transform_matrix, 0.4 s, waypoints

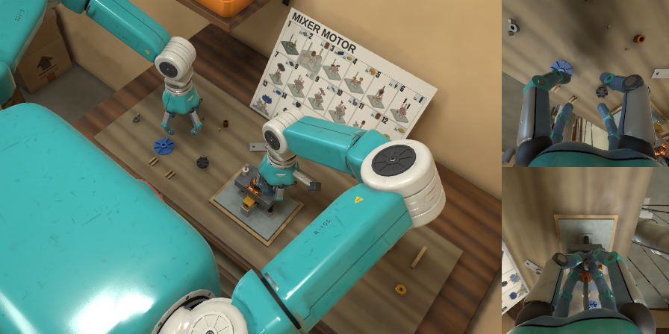R 416 -97 137, 0 0 -100, -71 70 0, 7, tips 0 -9 123, 11 0 122, 0 11 124, -10 0 123. L 424 200 120, 0 0 -100, 100 -4 0, 61, tips 0 37 123, 37 0 123, 0 -37 123, -37 0 123. Base. Camera -55 -352 1034, 45 31 -84, 64 -77 6
right matrix: -0.701 -0.713 -0.001 0.416 -0.713 0.701 -0.003 -0.097 0.003 -0.001 -1.000 0.137; gripper: 0.007; thumb: 0.000 -0.009 0.123; index: 0.011 0.000 0.122; middle: 0.000 0.011 0.124; ring: -0.010 0.000 0.123
left matrix: 0.042 0.999 0.005 0.424 0.999 -0.042 -0.004 0.200 -0.004 0.005 -1.000 0.120; gripper: 0.061; thumb: 0.000 0.037 0.123; index: 0.037 0.000 0.123; middle: 0.000 -0.037 0.123; ring: -0.037 0.000 0.123
base: 0.000 0.000 0.000

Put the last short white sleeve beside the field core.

right matrix: -0.702 -0.712 0.001 0.417 -0.712 0.702 -0.002 -0.097 0.001 -0.002 -1.000 0.131; gripper: 0.000; thumb: 0.000 0.002 0.117; index: -0.003 0.000 0.114; middle: 0.001 -0.005 0.115; ring: 0.005 0.000 0.115
left matrix: 0.042 0.999 0.004 0.424 0.999 -0.042 -0.004 0.200 -0.004 0.004 -1.000 0.120; middle: 0.000 -0.038 0.123
